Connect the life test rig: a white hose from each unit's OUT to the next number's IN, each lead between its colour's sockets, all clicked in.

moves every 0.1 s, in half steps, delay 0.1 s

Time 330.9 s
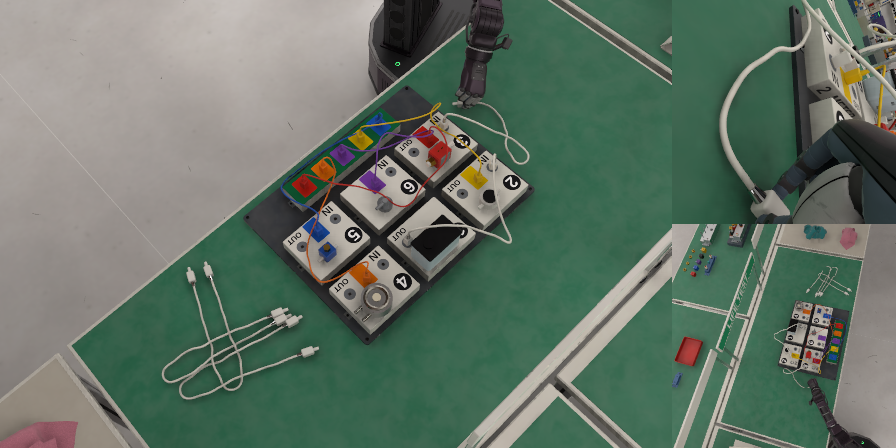C564 R560867514461592497508500400005t513526605i514549606m505538553r492536547l482535543e577826605

R506504501497500538500
R507504503497500538500
R505504504497500536500
R504504502497500536500
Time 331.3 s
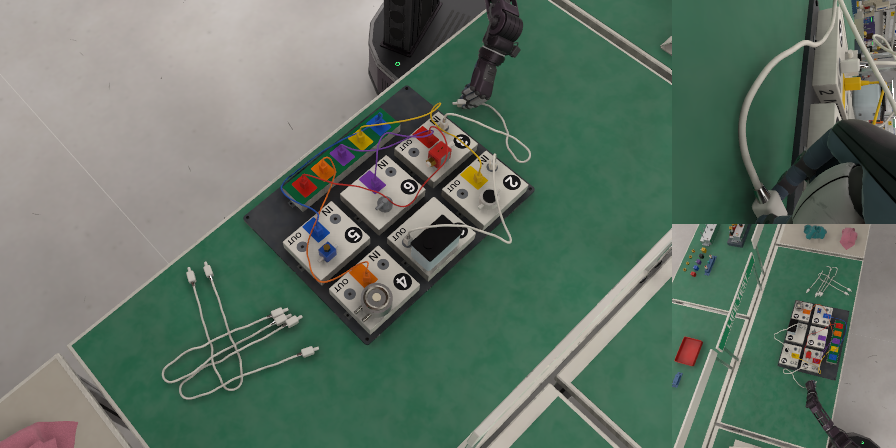C564 R560867514435576495508500400005t513525605i514549606m505538553r492536547l482535543e579826606

R503504501498500523500
hold
hold
hold
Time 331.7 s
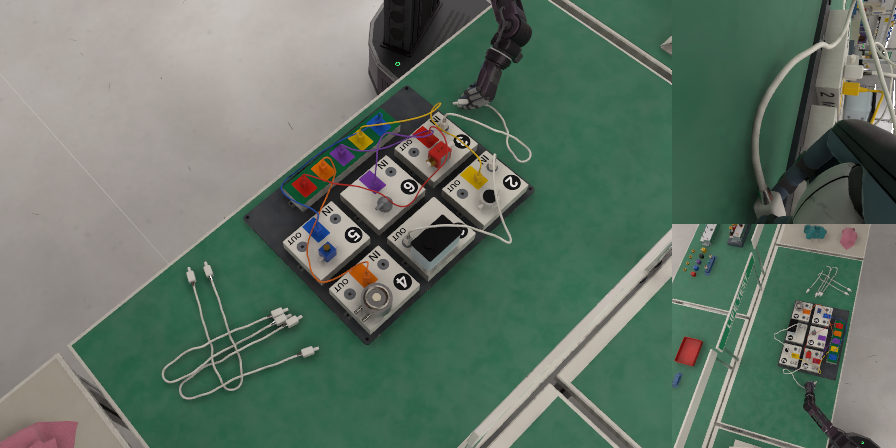C564 R561867514427569494508500400005t513525605i514549606m505538553r492536547l482535543e579826605

hold
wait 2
R499470503
R499434503500502500500e519498504
R498404501500508493500
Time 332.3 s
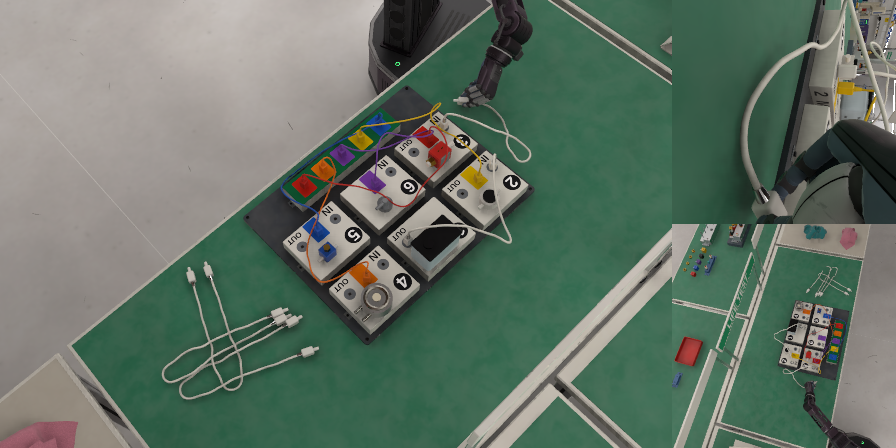C564 R560863514427569494508500400005t513525605i514549606m505538553r492536547l482535543e580826606

R498390501500516483500
R497382499499528474500
R494390499499536467500e553430450
R494404499496538462500e561418451
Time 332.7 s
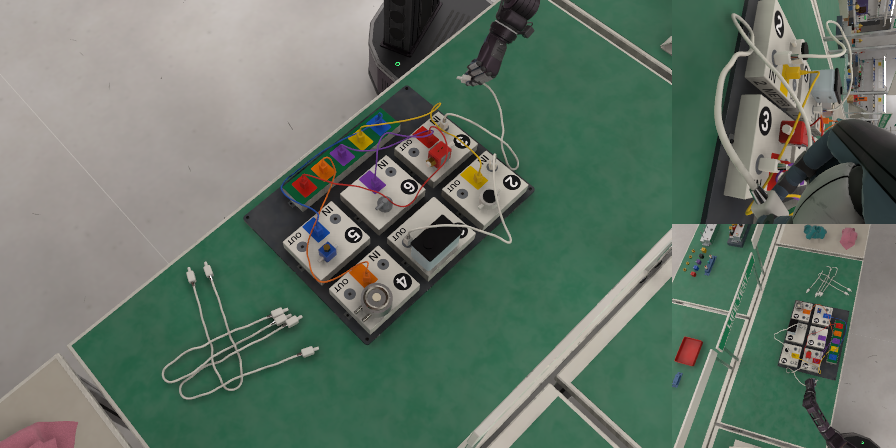C564 R560840514438578504493500400005t513525605i514549606m505538553r492536547l482535543e586821602

R497428502494534466500e554422461
R498460504497522481500t503514495r500501500e529450478
R499486503498508494500
hold
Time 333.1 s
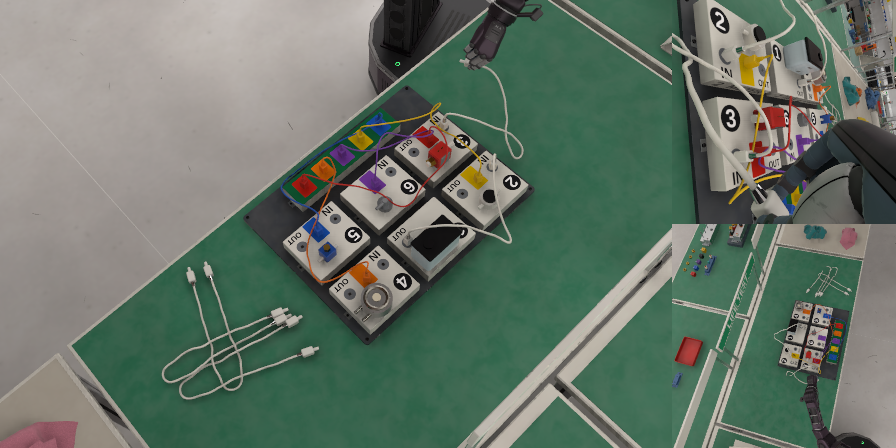C564 R560828514457589513473501404005t514526604i514549606m505538553r492536547l482535543e597806595

hold
R501498502
B499499501
B497494503
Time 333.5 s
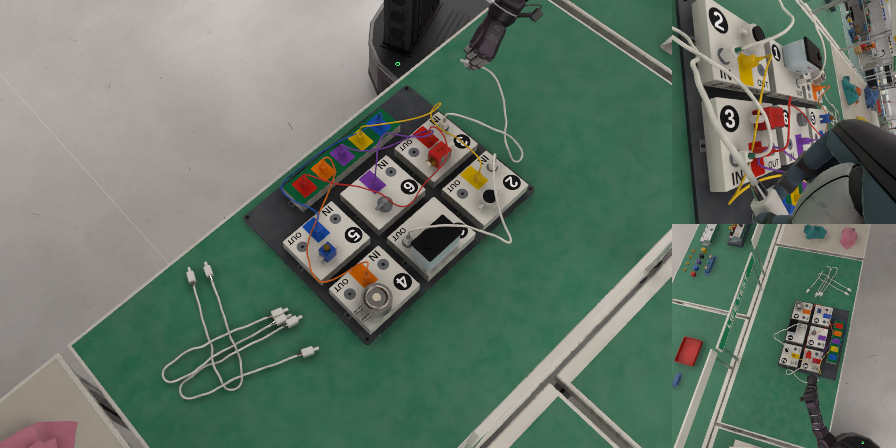C564 R560828514456589512473500404005t515526604i514549606m505538553r492536547l482535543e597806594

Rt500514496 B493487507
B488478512
B483470517
B480464521
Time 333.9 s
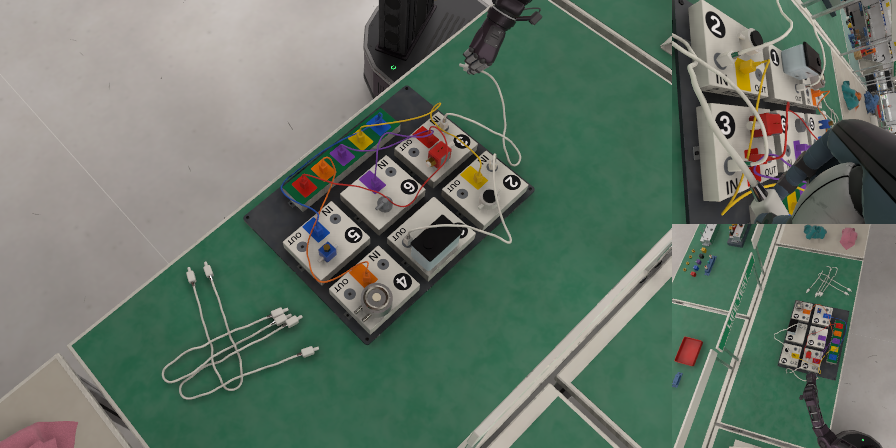C564 R558828508456589511477500403005t514526604i514549606m505538553r492536547l482535543e592806590

B477458524
B474452527
B471448530
B469444532
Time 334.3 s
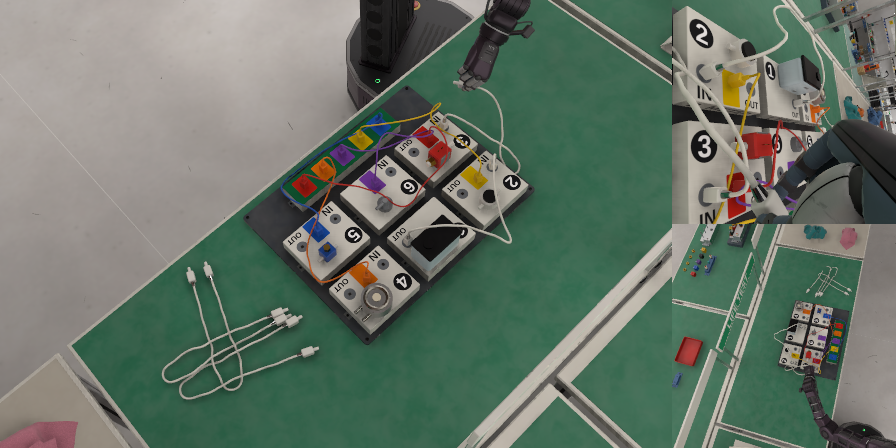C564 R555828497455589508483500401005t514526604i514549606m505538553r492536547l482535543e585806583

B468442533
B468440533
B469441533
B469441534
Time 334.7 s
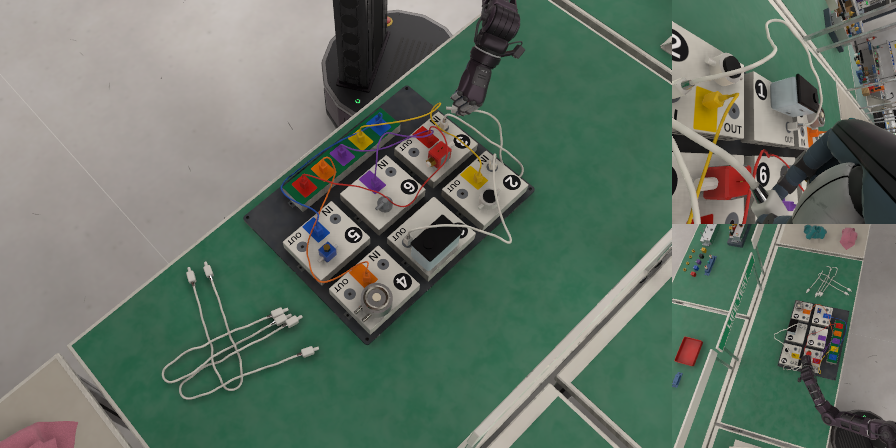C564 R550828481455589503493500400005t513526604i514549606m505538553r492536547l482535543e572806569

B470444532
B471447530
B473451528
B476456525
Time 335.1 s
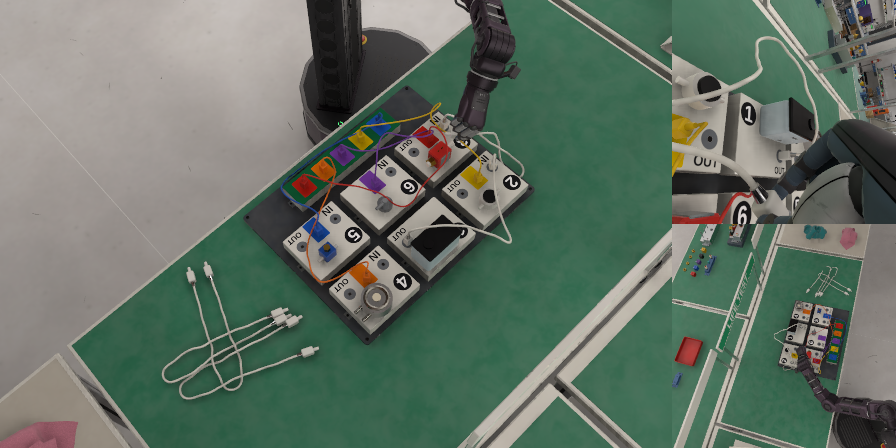C564 R549828465455589499503501400005t513526604i514549606m505538553r492536547l482535543e562806555

B479462521
B483470517
B487477513
B492485509
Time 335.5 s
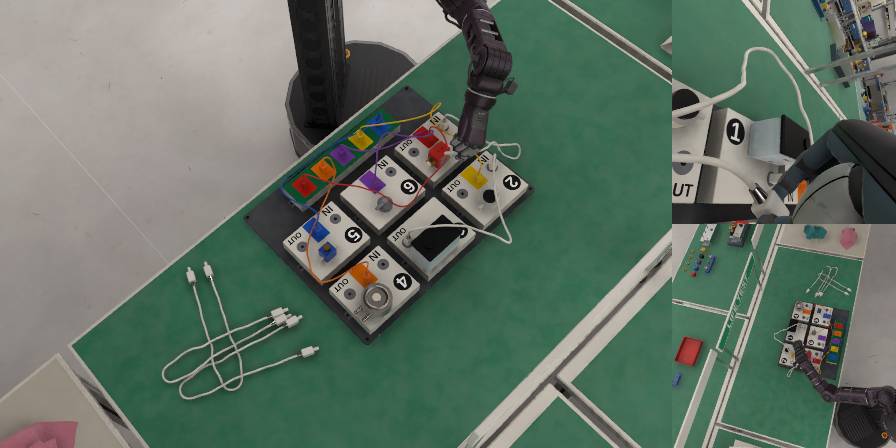C564 R548828453455589496509501400005t513526604i514549606m505538553r492536547l482535543e555806543

B496493504
hold
hold
hold
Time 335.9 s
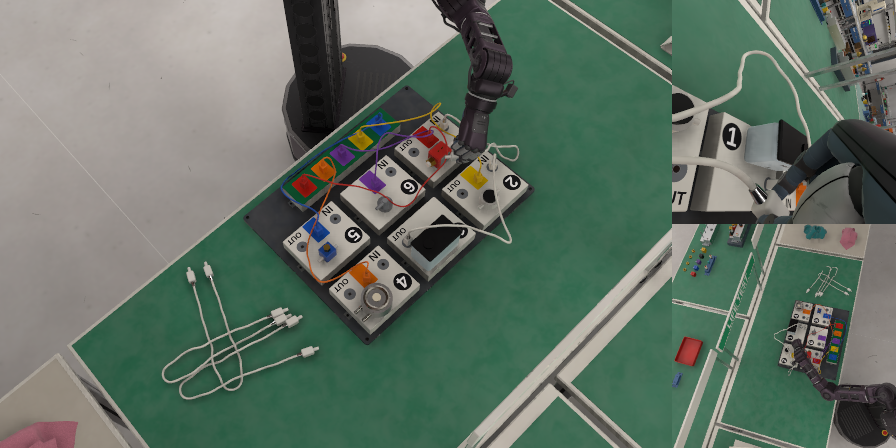C564 R548828453455589496510500400005t513526604i514549606m505538553r492536547l482535543e554806541

hold
R496498498500504486500e509486496
R497496499502508470500e519472497
R497496499502512460500
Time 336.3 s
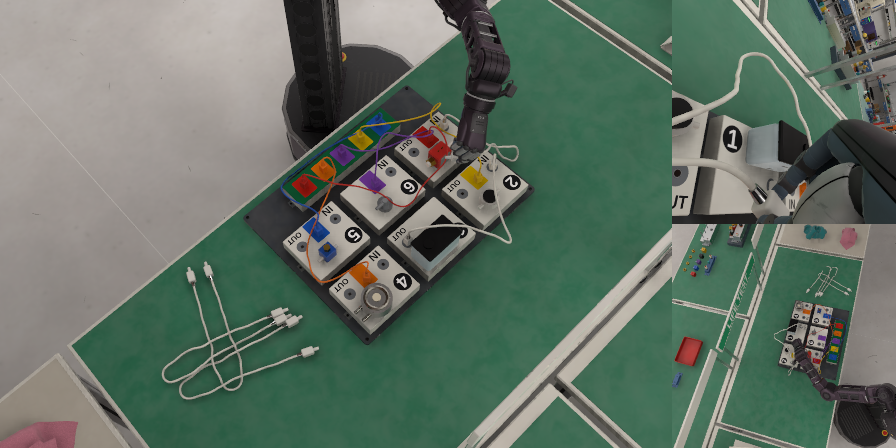C564 R548828452461592497508500400005t513526604i514549606m505538553r492536547l482535543e555805541

R497496495500514454500e514464488
R494498492500516450500e515456487
R497498492497516449500e511464488
R498498494495516450500
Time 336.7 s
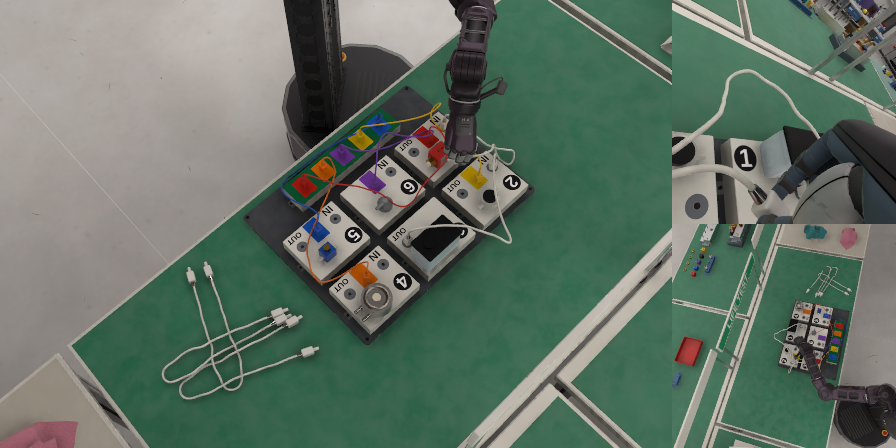C564 R549828451495600501498500400005t513526604i514549606m505538553r492536547l482535543e558797539

R497498492494516448500
R496498493494516448500t504514496
R497502492493516450500
R498516494491514451500
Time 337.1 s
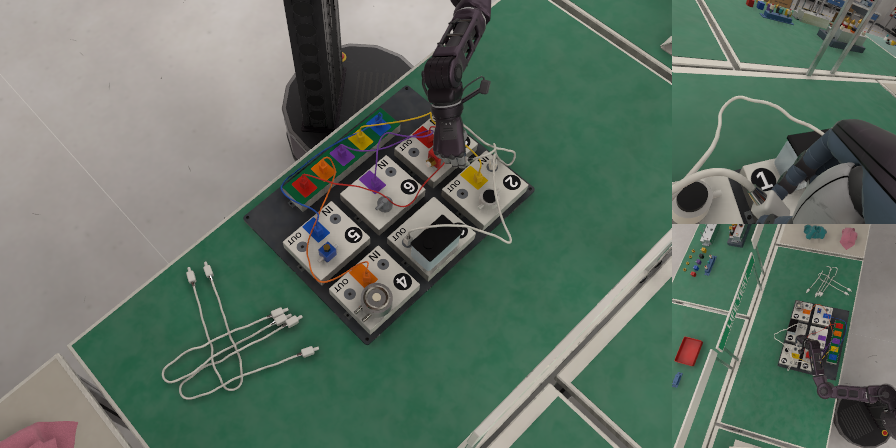C564 R550829448536593494484500401005t513526604i514549606m505538553r492536547l482535543e558793537

R499534496488514450500
R499566496488514450500
R499592498488516453500
R496590501489514462500
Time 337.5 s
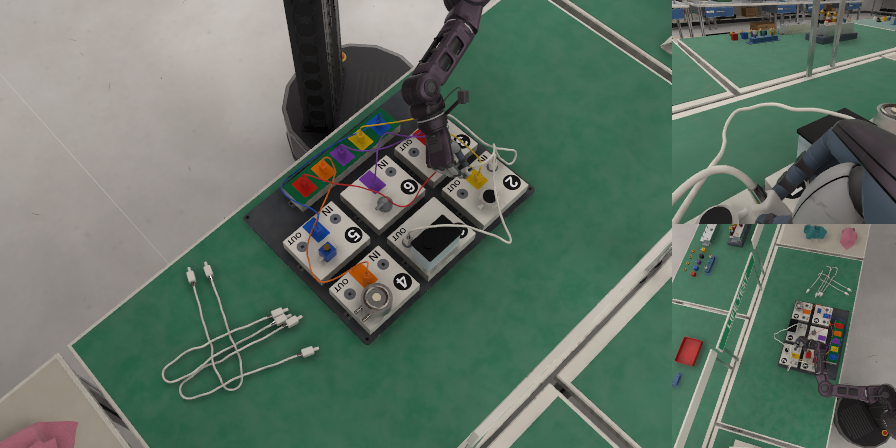C564 R551841446566573483474500403005t514526604i514549606m505538553r492536547l482535543e554800537

R497572502491510472500
R498538501495504486500
hold
R499498503
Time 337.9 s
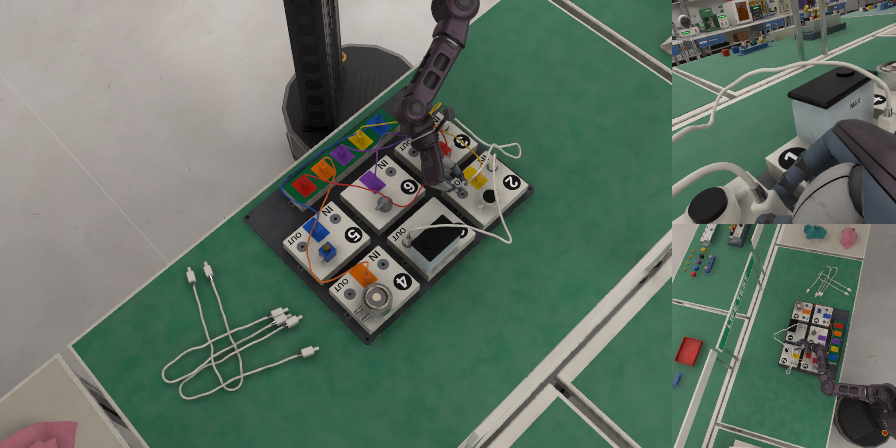C564 R551851446574563477470500405005t514526604i514549606m505538553r492536547l482535543e550807538

hold
hold
hold
R501498502
R503498501
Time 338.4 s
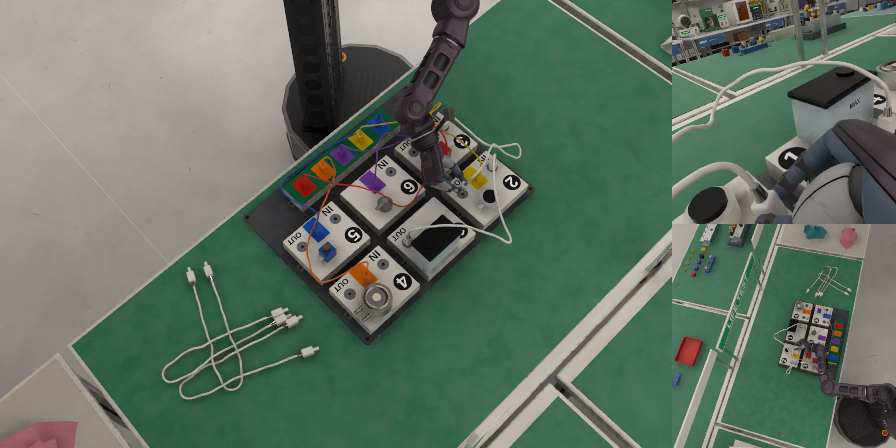C564 R551851446574564477470500405005t514526604i514549606m505538553r492536547l482535543e550807538

hold
hold
R499498503
hold
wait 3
